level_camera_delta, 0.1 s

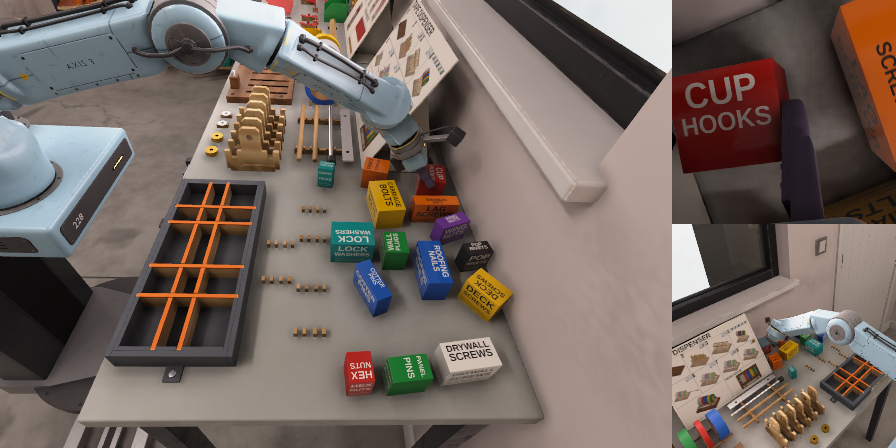R 222 457 569, 61 79 -9, -14 -1 -99, 69. Base. Camera 510, 4 73 69, 100 -6 0

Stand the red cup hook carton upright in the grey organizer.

R500503501500500500478
